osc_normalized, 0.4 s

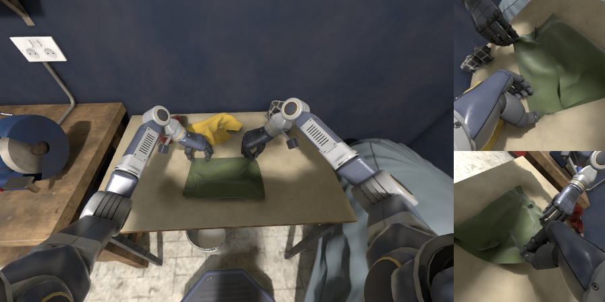R 528 -119 855, 0 2 -100, -1 100 2, 0, tips 15 43 123, 25 44 124, 4 49 126, -13 47 122, -27 49 109. L 563 83 815, 0 0 -100, 0 100 0, 39, tips 15 -20 124, 21 -74 125, 4 -74 125, -13 -74 121, -28 -76 109. Base. Head -3 50. Camera 112 -5 1402, 64 -3 -77, -5 -100 0

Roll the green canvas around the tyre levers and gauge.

[0.000, -0.002, 0.002, 0.000, 0.000, 0.000, 1.00, 0.000, 0.000, 0.000, 0.000, 0.000, 0.000, 0.000, 0.000, 0.000, 0.000, 0.000, 0.000, 0.000, 0.000, 0.000, -0.006, 0.000, -0.021, 0.000, 0.000, 0.000, 0.23, -0.001, -0.015, 0.000, 0.001, 0.013, -0.006, 0.000, 0.017, -0.001, 0.000, 0.013, 0.000, -0.004, 0.014, 0.003, 0.000, 0.000, 0.000, 0.000, 0.000]
